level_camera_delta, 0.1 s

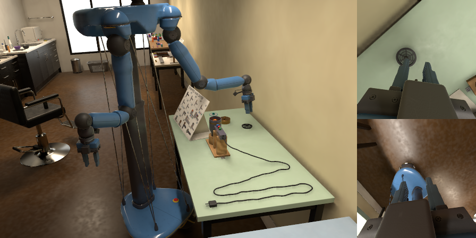R -450 698 1118, 0 100 0, -100 0 3, 40. L 464 745 1794, 12 99 -12, -64 -1 -77, 32. Base. Camera 886, -2 40 92, 100 5 0

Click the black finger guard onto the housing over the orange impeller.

L501552530501490500500 B500500500
